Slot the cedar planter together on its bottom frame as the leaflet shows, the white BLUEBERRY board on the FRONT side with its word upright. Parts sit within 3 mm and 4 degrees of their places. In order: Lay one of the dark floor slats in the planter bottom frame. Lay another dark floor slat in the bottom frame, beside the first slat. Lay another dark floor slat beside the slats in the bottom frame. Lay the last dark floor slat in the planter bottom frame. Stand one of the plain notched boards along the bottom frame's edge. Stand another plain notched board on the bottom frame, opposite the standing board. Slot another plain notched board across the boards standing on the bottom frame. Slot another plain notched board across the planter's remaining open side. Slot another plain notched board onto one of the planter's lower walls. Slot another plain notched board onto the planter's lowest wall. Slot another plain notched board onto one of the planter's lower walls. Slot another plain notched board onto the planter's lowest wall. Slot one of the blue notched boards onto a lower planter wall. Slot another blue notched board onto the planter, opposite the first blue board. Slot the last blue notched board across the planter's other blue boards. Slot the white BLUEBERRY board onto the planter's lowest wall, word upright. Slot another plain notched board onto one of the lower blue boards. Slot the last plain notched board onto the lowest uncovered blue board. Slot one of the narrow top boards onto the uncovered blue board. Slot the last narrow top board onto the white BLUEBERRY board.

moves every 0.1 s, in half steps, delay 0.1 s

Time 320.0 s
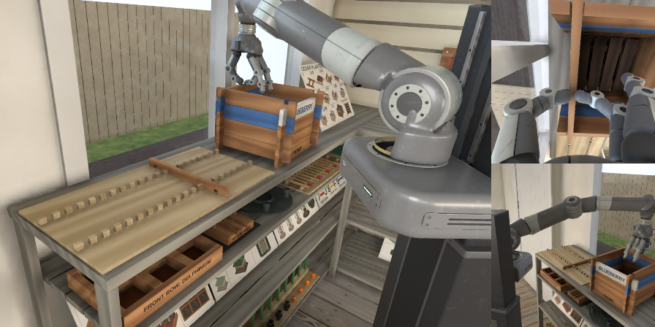C524 R502560569499600499586500448005t500484658i530595677m500513661r470596676e522499473

Rt500503498m500495498
Rt500499500m500499500r500501500
Rt500498500m500502500
Rt500497500m500503500
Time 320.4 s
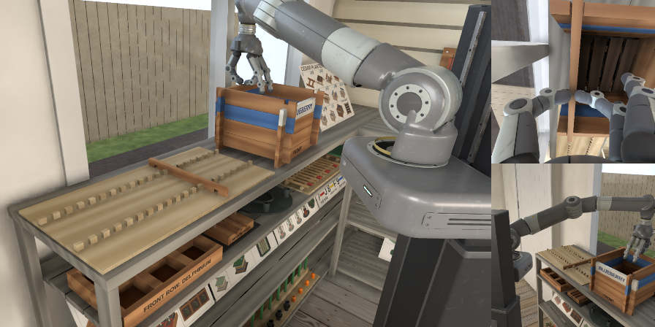C524 R502560569499600499586500448005t500484658i530595677m500513661r470596676e522499473

Rt500497500m500504500
Ri500513493m500503500r500512493
Ri500517491r500517490
Ri500517490r500516490
